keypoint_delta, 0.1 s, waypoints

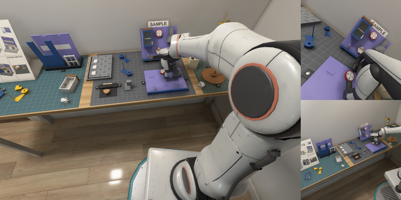R 79 566 588, 0 100 0, -14 0 99, 26, tips 24 33 155, 24 99 156, 9 62 102, -14 58 90, -31 56 82. Base. Camera 581, 0 83 56, 100 0 0

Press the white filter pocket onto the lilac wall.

R500493500500500496499500505t501500500i500500500m500500502r500500501l500500500 B500500500
